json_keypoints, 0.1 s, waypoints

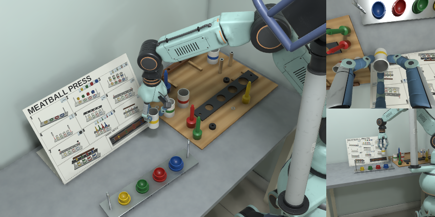R 379 401 174, 0 0 -100, 48 88 0, 33, tips 0 -24 146, 21 13 146, -22 13 146. Base. Camera -393 835 1128, 59 -36 -73, -53 -85 0
{"arm": {"points": [379.1, 401.7, 293.6, 366.5, 377.8, 173.7, 392.2, 424.5, 173.5], "thumb": [0.0, -24.2, 146.3], "index": [21.4, 12.6, 146.2], "middle": [-21.6, 12.6, 145.9]}, "base": [0.0, 0.0, 0.000]}

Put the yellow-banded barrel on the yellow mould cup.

{"arm": {"points": [347.6, 444.4, 288.6, 337.8, 427.7, 168.6, 356.8, 461.4, 168.6], "thumb": [0.0, -12.1, 141.4], "index": [7.3, 3.5, 140.2], "middle": [-9.3, 5.5, 140.8]}}
